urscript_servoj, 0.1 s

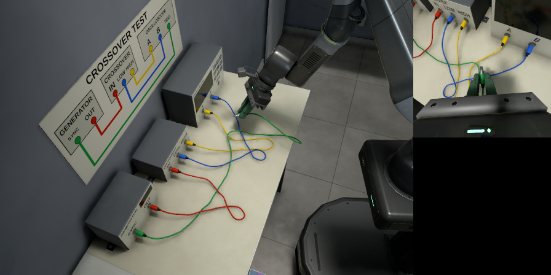R joints 40 51 105 -102 -27 -124, 537 -247 87, 50 17 -85, 22 -97 -7, 13. Torso joints 513. Camera 522 497 938, 12 -59 -80, -99 -8 -9
servoj([0.6900, 0.8934, 1.8285, -1.7823, -0.4762, -2.1587])
rq_move(226)
set_torso([0.513])

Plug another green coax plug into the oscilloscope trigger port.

servoj([0.7491, 0.9345, 1.7386, -1.8228, -0.4543, -2.0319])
rq_move(254)
